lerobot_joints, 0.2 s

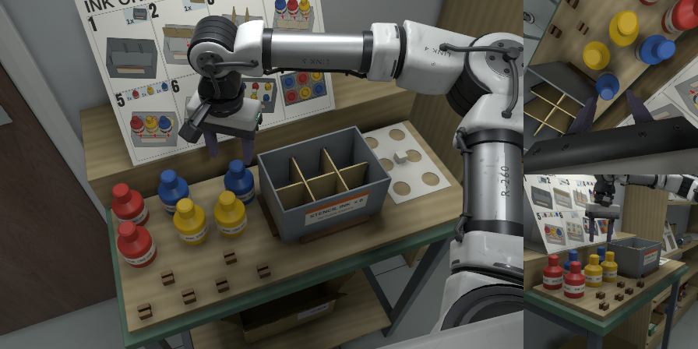R joints 31 107 -85 103 -73 90 -78, 692 187 148, 0 0 -100, 48 88 0, 54. Torso joints 591. Camera 199 205 716, 60 -9 -79, -20 -98 -5
{"j1.pos": 31.0, "j2.pos": 106.5, "j3.pos": -85.3, "j4.pos": 103.2, "j5.pos": -72.9, "j6.pos": 90.4, "j7.pos": -78.3, "grip.pos": 49, "t1.pos": 590.9}

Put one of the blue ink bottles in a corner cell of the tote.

{"j1.pos": 32.3, "j2.pos": 106.8, "j3.pos": -85.4, "j4.pos": 104.6, "j5.pos": -72.7, "j6.pos": 89.9, "j7.pos": -74.7, "grip.pos": 49, "t1.pos": 590.9}
